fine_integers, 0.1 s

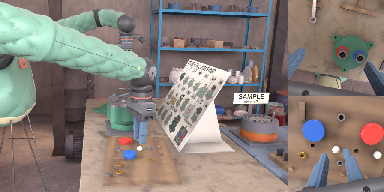R 606 -449 58, 0 1 -100, -34 94 1, 28. L 591 128 205, 0 0 -100, 6 -100 0, 110. Camera 508 -1324 389, 12 97 -22, 99 -11 3
60618,-44942,5757,-5380,30923,98,2808,59052,12800,20481,31379,887,33,10993

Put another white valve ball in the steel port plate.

60629,-44968,5579,-5382,30902,48,2808,59063,12844,20471,31372,880,34,10993
